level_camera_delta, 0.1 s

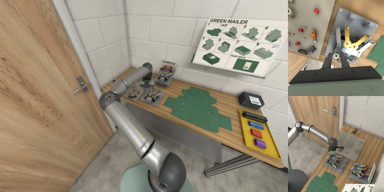R 23 553 626, 0 100 0, 100 0 -6, 26. Base. Head -21 44. Camera 626, 0 69 72, 100 0 0

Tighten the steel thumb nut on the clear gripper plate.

R500500500500447500500 B500500500 E501500
